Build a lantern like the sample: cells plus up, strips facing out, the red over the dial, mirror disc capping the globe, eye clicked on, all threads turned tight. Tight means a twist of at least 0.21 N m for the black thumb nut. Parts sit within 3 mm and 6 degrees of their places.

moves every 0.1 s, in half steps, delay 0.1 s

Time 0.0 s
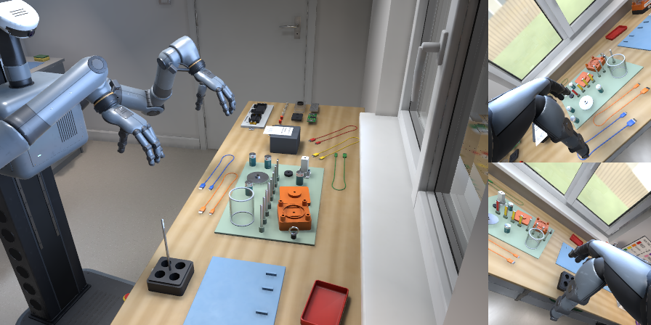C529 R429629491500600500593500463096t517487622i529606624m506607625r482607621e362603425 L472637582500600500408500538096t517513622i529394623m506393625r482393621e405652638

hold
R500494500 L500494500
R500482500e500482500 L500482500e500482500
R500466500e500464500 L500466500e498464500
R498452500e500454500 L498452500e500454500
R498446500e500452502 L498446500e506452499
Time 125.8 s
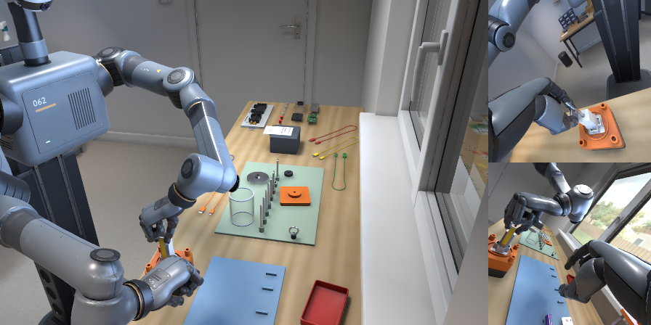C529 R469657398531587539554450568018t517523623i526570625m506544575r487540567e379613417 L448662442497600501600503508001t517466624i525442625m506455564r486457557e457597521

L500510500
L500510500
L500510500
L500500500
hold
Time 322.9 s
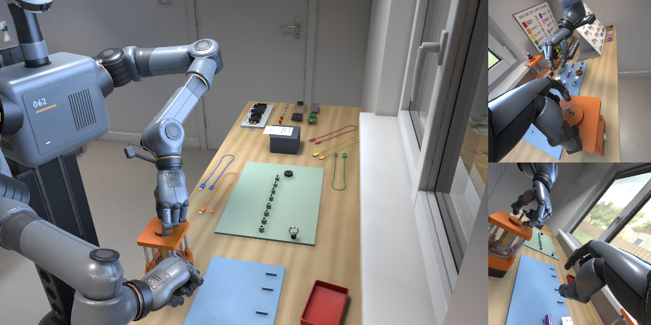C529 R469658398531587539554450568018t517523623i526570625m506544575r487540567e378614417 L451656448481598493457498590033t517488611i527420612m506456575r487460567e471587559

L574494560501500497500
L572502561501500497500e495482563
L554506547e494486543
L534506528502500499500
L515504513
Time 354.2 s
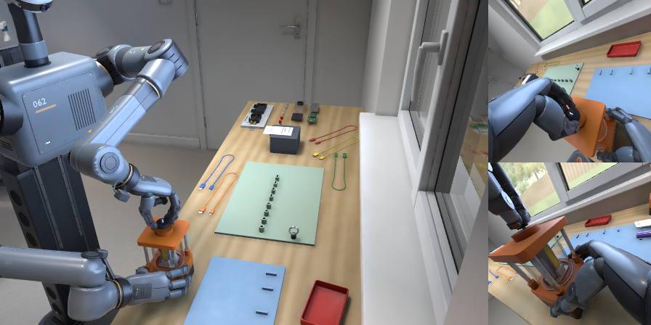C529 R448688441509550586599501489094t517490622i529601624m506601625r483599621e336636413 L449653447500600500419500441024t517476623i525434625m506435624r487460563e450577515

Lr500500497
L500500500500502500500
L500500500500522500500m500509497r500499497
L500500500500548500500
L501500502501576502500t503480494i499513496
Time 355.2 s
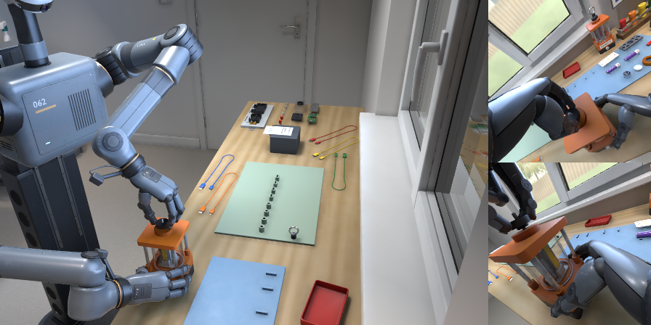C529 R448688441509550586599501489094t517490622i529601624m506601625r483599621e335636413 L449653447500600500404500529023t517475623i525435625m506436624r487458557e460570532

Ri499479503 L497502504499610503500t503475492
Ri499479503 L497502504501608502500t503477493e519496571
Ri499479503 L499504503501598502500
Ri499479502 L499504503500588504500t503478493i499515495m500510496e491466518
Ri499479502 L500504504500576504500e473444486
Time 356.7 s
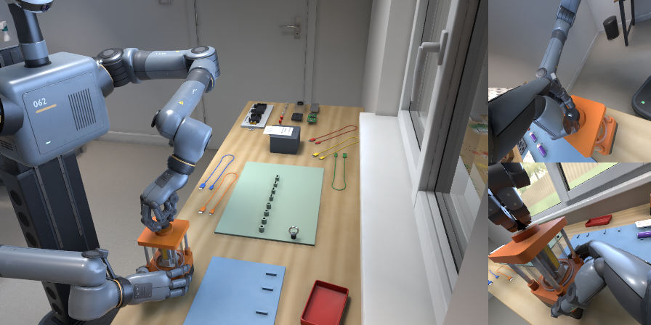C529 R448688442509550586599501489094t517490622i529601624m506601625r483599621e336636413 L449653447500600500582500557023t517475623i525435625m506435624r486457556e469590546

Ri499479503r500495501 L502502499500610500500
Rt499528504i499479503r500495501 L502502499501610497500e442496395
Ri499479503r500496501 L502502499501606497500t502484496i499511497m500507498
Ri499480503r499496501 L503500496501588497500t501494499i500504499m500502499
Rt499529503i499480502r499496500 L503500496501564497500t500501500i500499500m500499500
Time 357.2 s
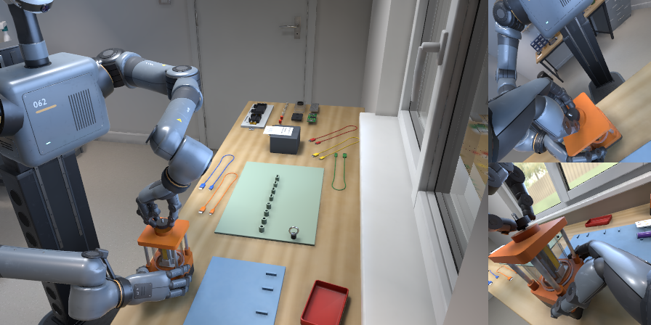C529 R448688441509550586599501489094t517490622i529601624m506601625r483599622e336637413 L449653447499600499592501462024t517475623i525435625m506436624r486457556e457595520

Ri499480502r499497500 L504500498501534497500i500499500m500498500e476490474
Ri499480502r499497500 Lt499501500i500498500m500498500
Ri499480502r499495501 Lt499502500i500498500m500498500
Ri499479503r499495501 L502500499501500497500t500505500i501494500m500494500r500501502
Ri499479503r499495501 Lt500504500m500493500r500501505
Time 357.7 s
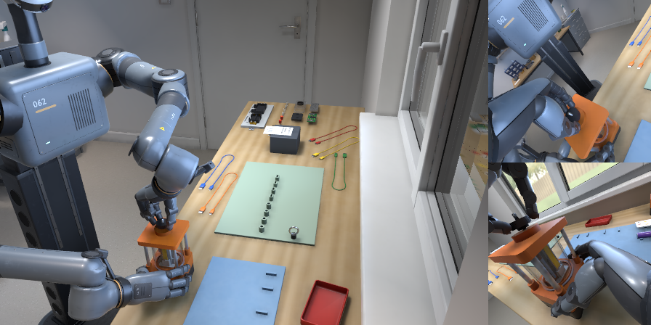C529 R448688441509550586599501489094t517491622i529601624m506601625r483599621e336636413 L449653447499600500577501436029t517478624i525432625m506433625r486457556e451595513

Ri499480503r499496501 Lt500501500i500497499m500495500r500501505
Ri500479503r499496501 Lt500499500m500499500r500501505
Ri500479503r499496501 Lt500498500r500501505
Ri500479503r499496500 Lr500501504
Ri500479502r499496500 Lr500501504
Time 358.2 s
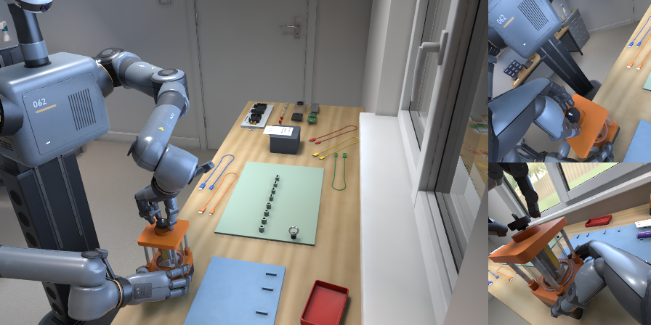C529 R448688441509550586599500489094t517491622i529601624m506601625r483599622e336636413 L449653447500600500577500436036t517480623i526427624m506427625r487459563e451594513

Ri500479502r499496500 Lr500501502
Ri500480503r499495501
Ri500480503r499495501 L500500500499488498500
Ri500480503r499495501 L500502500499466498500
Ri500479503r499496501 L500502500500438500500
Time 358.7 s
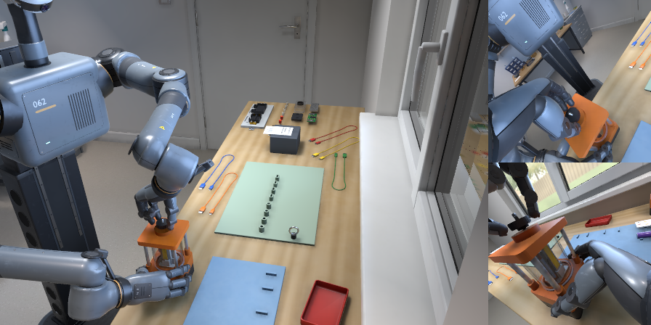C529 R448688441509550586599500489094t517491622i529601624m506601625r483599622e336636413 L449653447501600500584499445035t517479624i526427624m506427624r487460567e453595516

Ri500479503r499496501 L503502501500412500500e556498569
Ri500479503r499496501 L503500501498396501500
Ri500479503r499496500 L501502502498392501500e560488600
Ri500480503r499497500 L498500501498390501500
Rt500528504i500480503r499497500 L498500501498390501500e536464598
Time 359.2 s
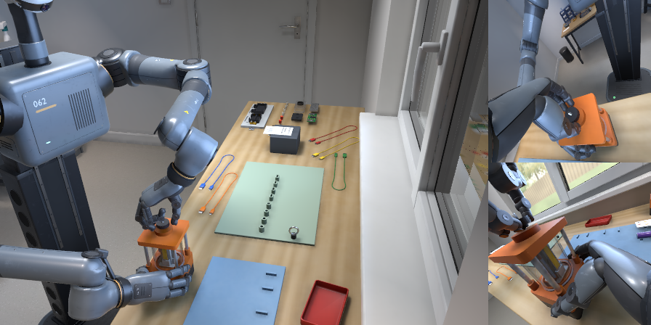C529 R448688441509550586599501489094t517490622i529601625m506601625r483599622e336636413 L449653447502600501597498523035t517479624i526427624m506427624r487460567e465593533

Ri500480503m500490501r499496501 L498500501498396501500e522450583
Ri500480503r499495501 L500500500498408501500e507432561
Ri500480502r499496501 L498500501498418501500e492414535
Rt499529503i500480502r499497500 L498500501498428501500
Ri500480502m500491500r499497500 L498498501498440501500
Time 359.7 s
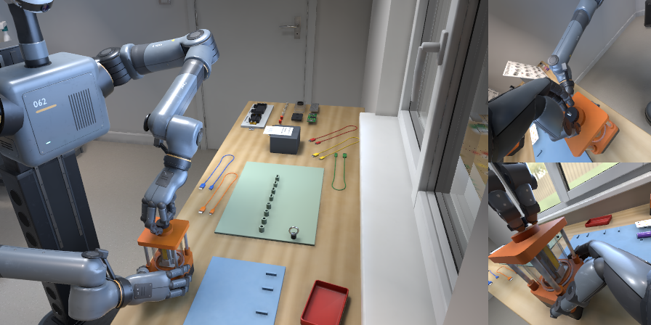C529 R448688441509550586599500489094t518490622i528600625m506600625r483599622e336636413 L449653447500600501545499589035t517479624i526427624m506427624r487460567e469578551

Ri500481502r499497500 L500500500497448499500e472424487
Ri500480503m500490500r499495501 L500500500500450500500
Ri500480502r499495501 L496502502501444502500
Ri500480503r499495501 L498502501500432500500
Ri500479503r499496501 L502500499499424498500e513534498
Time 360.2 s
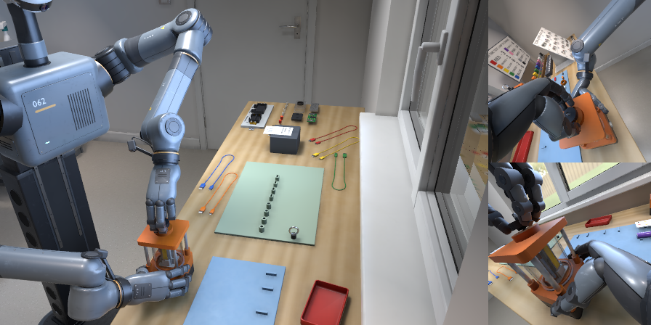C529 R448688441509550586599500489093t518491623i529601624m506601625r483599622e336636413 L449654448500600502494498600035t517479624i526427624m506427624r487460567e464564550

Ri500480502r499496501 L503498496499412498500e501520475
Ri500480502r499496500 L500500496499400498500
Ri500480502r499497500 L500500496499392498500e478502428
Ri500480502r499496500 L501500497499390498500
Rt498528503i500480502r499495501 L502498499501390497500
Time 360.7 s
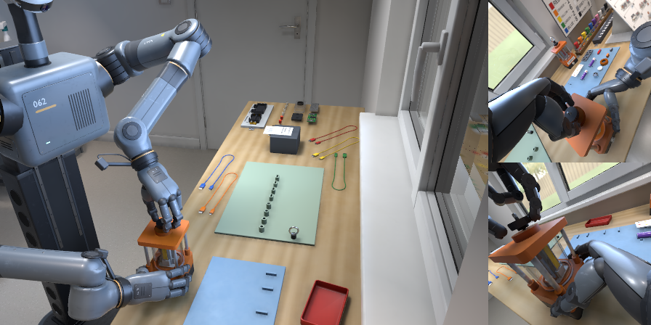C529 R448688441509550586599500489093t518491622i529600624m506601625r483599622e336636413 L449653447499600500419499559035t517479624i526427624m506427624r487460567e464570542

Ri500480502r499495501 L502500499502390499500e460516413
Ri500480503r499495501 L501500497502390499500
Ri500480503r499496501 L499500498502392499500t500499500m500501500e454522424
Ri500480503r499496501 L498500501504406500500t500494500i499505500m500507500
Ri500480502r499496501 L498500501504428500500t500492500i499508500m500507500e465512455
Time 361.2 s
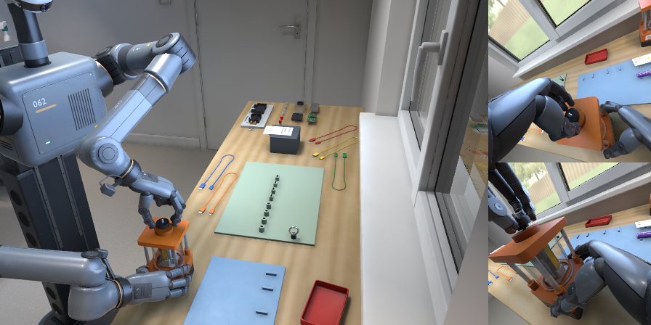C529 R448688441509550586599500489093t517491622i529601624m506601625r483599622e336636413 L449653447500600498407499464035t517479624i526427624m506428625r487460567e454574521

Rt498527503i500480502r499496500 L498500501502458499500t500491499i500503500m500504499r500500499
Ri500480502r499496500 L500500500500484500500t502482495i500506498m500506497r500500497
Ri500480502r499496500 Lt504471489i499510496m500511494
Ri500480503r499495501 Li499512496r500500497
Ri500480503r499495501 Lt504470489i499515496m500514495r500500497
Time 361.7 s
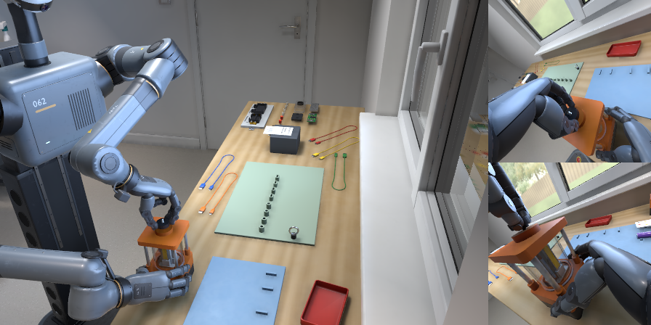C529 R448688441509550586599500489093t517491622i529600624m506601625r483599622e336636413 L448653447500600499419499441023t516472623i525433624m506434623r487460564e450576515

Ri500480503r499495501 L503498501500516500500t504471489r500500497
Ri500480502r499496501 L503498501500538500500r500500497
Ri500480502r499496501 L504500503500568500500r500500497e522472536
Ri500480502r499496501 L502500504501594502500
Ri500480502r499496500 L502500504501606502500t504471489i499513496m500512495r500499498
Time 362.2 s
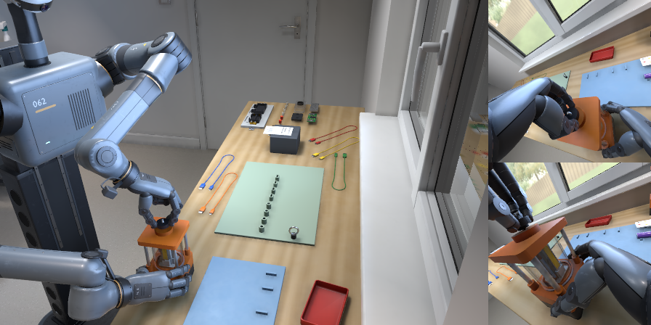C529 R448688441510550586599500489093t517491622i529600624m506601625r483599622e336636413 L449653447500600500404500473022t516473623i525434624m506434624r487460559e452573519

Ri500480503r499496500 L502502504501610502500e540474578
Ri500480503r499496500 L500502504499612503500
Ri500480503r499495501 L500502504499612503500t503472490i499513496r500499499
Ri500480502r499495501 L500502504499610503500e533500586
Ri500480502r499495501 L500502504499610503500
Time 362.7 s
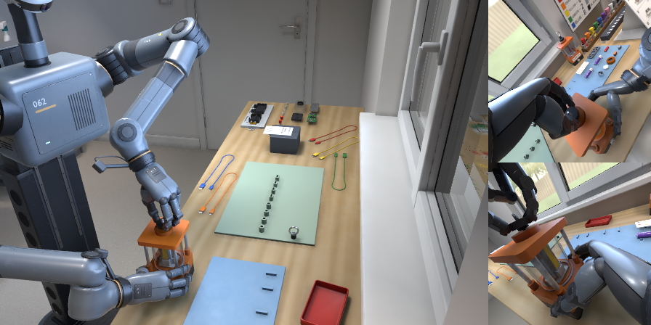C529 R448688441509550586599500489093t517490622i529600624m506601625r483599622e336636413 L449653447500600500426499567022t517472623i525433624m506434624r487458557e463568539

Rt497527503i500480502r499496501 L500502504499604503500e509488556
Ri500480502r499496501 L500504504501594502500
Ri501480502r499496501 L500504504501584502500e474444493
Ri501480502r498496500 L502502504499566503500
Rt498527503i501481503r498497500 L503502501498548501500e478466477
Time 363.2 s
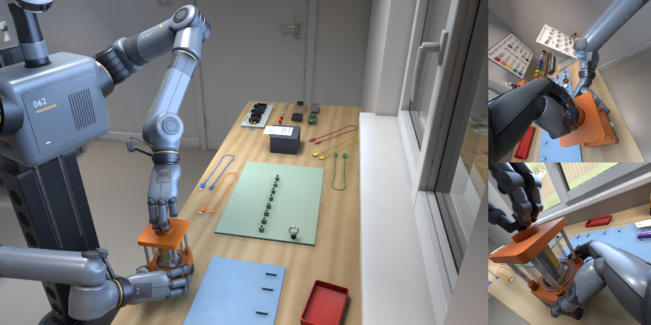C529 R448687442509550586599500489093t517491622i528600624m506601625r483599622e335636413 L449653448500600501502499600022t517471623i525432624m506433624r487458557e463562549

Ri501480503r498496500 L502502499499540498500e510520502
Ri501480503r499495501 L500502500500540500500
Ri501480502r499495501 L502502499501540502500e541584525
Ri501480502r499495501 L502502499502552499500e541608520
Ri501480502r498496501 L501502497502572499500e531626500
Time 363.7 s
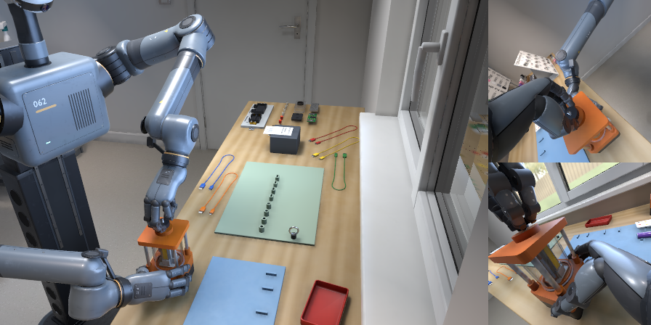C529 R448687442509550586599500489093t517491622i528600624m506601625r483599622e336636413 L449653448500600500540500592022t517471623i525432624m506433624r487458557e466568550

Ri501480502r498496501 L502502499500588500500
Ri501480502r498496501 L504502498501600502500
Ri501481502r498496500 L503502496500608500500
Ri501481503r498497500 L501502497500610500500
Ri501480503r498496500 L501502497502610499500e450514393
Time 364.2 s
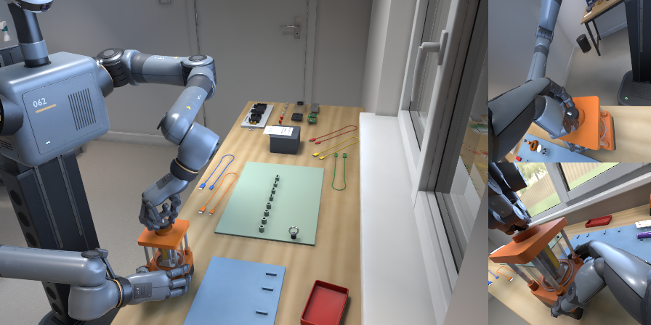C529 R448687442509550586599500489093t517491622i528600624m506601625r483599622e336636413 L450653448500600499596500528022t517471623i525432624m506433624r487458557e468593541

Ri501480503r498496501 L503502496502610499500e438494390
Ri501480502r498495501 L501500497501606497500t502481494i499511497m500510497r500499499
Ri501480502r498495501 L501500497503586496500t500494498i500503499m500503499r500499500
Ri501480502r498496501 L502500499503560496500t500501500i500499500m500499500r500501500
Ri501480502r498496500 L502500499500532496500t500501500i500498500m500498500r500501501
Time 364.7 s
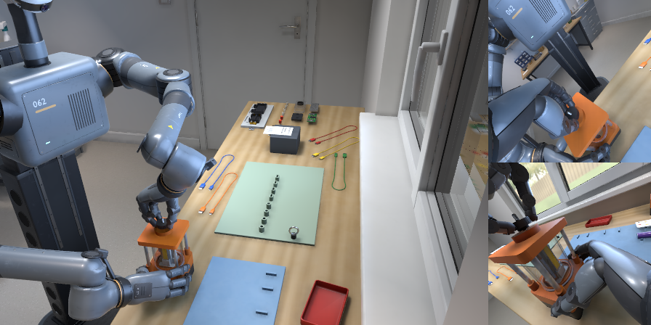C529 R448687442509550586599500489093t517491622i528600624m506601625r483599622e336636413 L449653447498600500580501440025t516473623i525432624m506433624r486457557e451596514

Ri501480502r498496500 Lt500501500i500498500m500498500
Ri501480502r498496500 Lt500501500i500498500m500498500
Ri501481503r498495501 Lt500503500i500497500m500496500
Ri501481503r498495501 Li500498500
Ri501480503r498495501 Li500501500
